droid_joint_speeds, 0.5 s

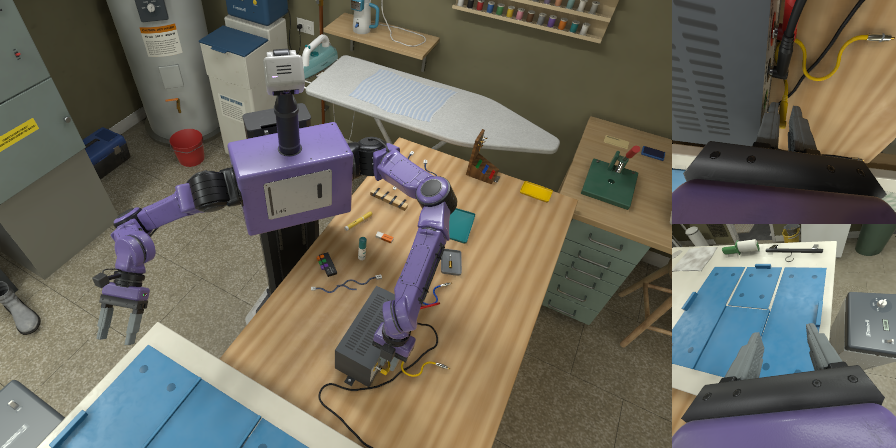R joints 146 127 60 137 -105 -99 -113, 417 -529 258, 71 -41 -58, -50 -87 0, 60. L joints 105 20 61 71 90 81 152, 609 102 93, 6 -6 -100, 75 66 0, 17. Torso joints 734. Base. Camera 1100 -212 1267, -63 21 -74, 31 95 0

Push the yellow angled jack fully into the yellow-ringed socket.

[0.00, 0.00, 0.00, 0.00, 0.00, 0.00, 0.00, 0.36, -0.06, -0.07, 0.00, -0.30, 0.04, 0.07, -0.25, 0.81, 0.000, 0.000, 0.000, 0.000]
